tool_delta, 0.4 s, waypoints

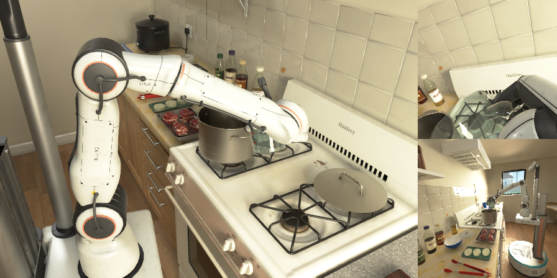R 187 533 978, -38 62 68, 88 1 48, 108, tips 27 2 178, 32 133 181, 4 128 179, -20 123 177, -43 112 157. Base. Camera 793, 0 51 86, 100 0 0

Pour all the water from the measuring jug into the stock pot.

R544499518500471499485t500531500i501491502m500492500r501491500l500500500 B500500500
